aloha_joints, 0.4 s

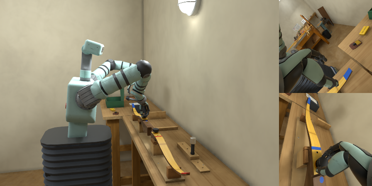R joints 122 37 -108 118 -130 43 -111, 410 57 137, -1 0 -100, 69 73 -1, 27, tips 13 19 104, 17 58 105, 3 59 105. L joints 116 83 -120 78 -119 149 -54, 409 476 218, 1 0 -100, 100 -1 1, 58, tips 13 -4 105, 17 -74 105, 3 -75 106. Torso joints 249. Base. Camera 88 -1505 583, 18 97 -18, 98 -19 -1
[2.022, 1.450, -2.098, 1.356, -2.082, 2.597, -0.940, 0.72, 0.013, -0.004, 0.105, 0.017, -0.074, 0.105, 0.003, -0.075, 0.106, 2.128, 0.650, -1.890, 2.051, -2.276, 0.749, -1.937, 0.34, 0.013, 0.019, 0.104, 0.017, 0.058, 0.105, 0.003, 0.059, 0.105, 0.249, 0.000, 0.000, 0.000]

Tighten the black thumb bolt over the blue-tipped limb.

[2.021, 1.450, -2.098, 1.355, -2.081, 2.597, -0.941, 0.72, 0.013, -0.004, 0.105, 0.017, -0.074, 0.105, 0.003, -0.075, 0.106, 2.194, 0.475, -1.852, 2.016, -2.330, 1.267, -1.487, 0.15, 0.015, 0.038, 0.099, 0.018, 0.047, 0.102, 0.003, 0.052, 0.103, 0.249, 0.000, 0.000, 0.000]
